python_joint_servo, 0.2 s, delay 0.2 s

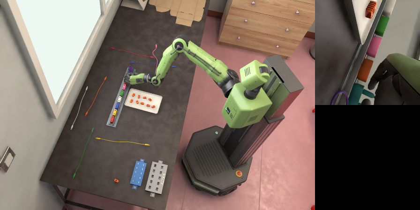R joints -56 129 103 -63 75, 544 -559 47, 21 -92 -33, 97 23 -1, 10, tips 18 29 106, 17 65 108, 6 44 74, -10 40 66. Torso joints 498. Base. Camera 943 634 1669, -26 -47 -84, -93 37 7
arm.servo_j([-0.981, 2.245, 1.799, -1.103, 1.305])
arm.gripper.move(0.010)
arm.move_thumb(0.018, 0.029, 0.106)
arm.move_index(0.017, 0.065, 0.108)
arm.move_middle(0.006, 0.044, 0.074)
arm.move_ring(-0.010, 0.040, 0.066)
torso.move(0.498)
base.move(0.000, 0.000, 0.000)

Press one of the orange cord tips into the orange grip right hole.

arm.servo_j([-0.787, 2.188, 1.952, -1.058, 1.249])
arm.move_thumb(0.017, 0.029, 0.106)
arm.move_ring(-0.010, 0.040, 0.065)
